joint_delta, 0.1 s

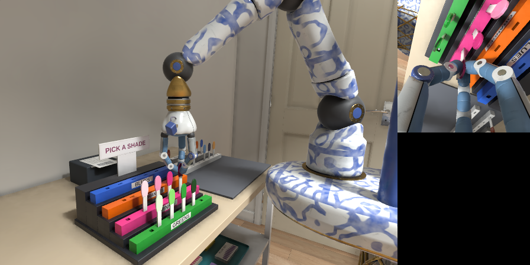R joints -48 26 -10 107 9 50 36, 388 287 123, -4 1 -100, 100 -5 -4, 0, tips 0 -9 146, 7 4 144, -6 4 145. Torso joints 516. Base. Camera 28 758 325, 53 -83 -18, -84 -55 3

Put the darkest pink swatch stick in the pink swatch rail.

R500504501507499485496499t500517490i496490496m506488494 B500500500
